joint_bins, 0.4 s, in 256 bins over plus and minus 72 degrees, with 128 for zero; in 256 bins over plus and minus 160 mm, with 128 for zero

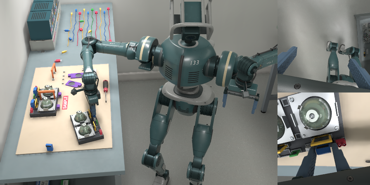R joints 61 89 -64 119 -91 89 79, 345 -405 71, -1 0 -100, -76 -65 0, 34. L joints -13 128 36 104 131 -97 33, 365 316 323, 0 0 -100, 0 -100 0, 110. Torso joints 366. Base. Camera 1634 361 1339, -73 -29 -61, -36 93 -1

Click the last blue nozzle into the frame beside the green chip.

130 128 131 128 131 133 128 78 128 128 128 128 128 128 128 255 128 128 128 128
